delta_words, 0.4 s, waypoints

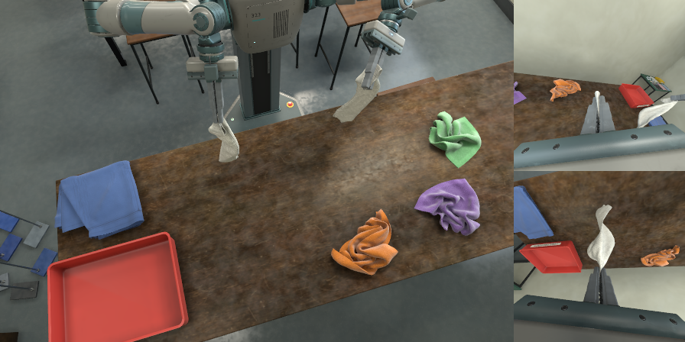R -140 797 518, 0 84 -55, 100 0 0, 3. L 301 816 637, -33 43 -84, -82 -57 3, 3. Base. Camera 1238, -4 91 40, 100 4 0

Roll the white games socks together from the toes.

R left 58 near 2 tipnear 1 cw 1 open 2 L left 75 down 5 near 1 tipaway 2 ccw 1 tipleft 1 close 3 B500500500
